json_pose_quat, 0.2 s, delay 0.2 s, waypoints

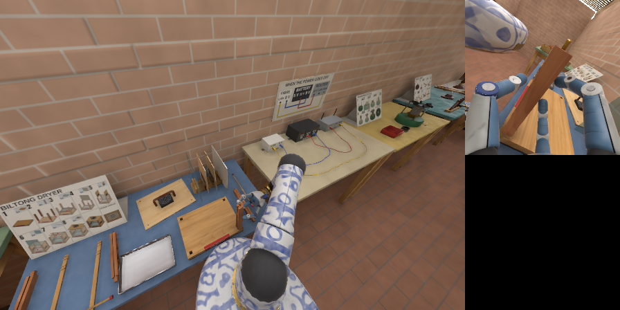R 335 -99 903, -14 99 -2, 99 14 1, 49, tips 0 -37 147, 25 16 145, -26 16 145. Base. Camera 14 112 1616, 66 -35 -67, -47 -88 0
{"arm": {"position": [0.335, -0.099, 0.903], "rotation": [0.527, -0.466, -0.539, -0.463], "gripper": 0.049, "thumb": [0.000, -0.037, 0.147], "index": [0.025, 0.016, 0.145], "middle": [-0.026, 0.016, 0.145]}, "base": [0.000, 0.000, 0.000]}

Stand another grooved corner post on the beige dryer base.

{"arm": {"rotation": [0.525, -0.471, -0.538, -0.462], "gripper": 0.053, "thumb": [0.000, -0.035, 0.147], "index": [0.030, 0.017, 0.147], "middle": [-0.029, 0.017, 0.146]}}
